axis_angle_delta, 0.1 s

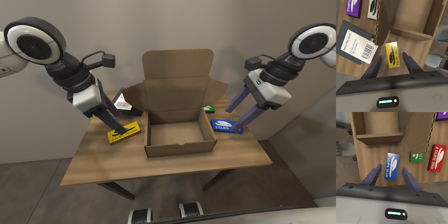R 397 -278 64, 5 20 -98, 97 -22 0, 76. L 412 137 76, 8 -19 -98, -92 -38 0, 76. Base. Head -6 47. Camera 150 -8 385, 68 -7 -73, -10 -99 0

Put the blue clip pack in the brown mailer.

right position: 0.0 0.0 -2.9; rotation: -0.26 -0.20 -0.94 0.1
left position: 0.0 0.0 0.0
base: 0.0 0.0 0.0
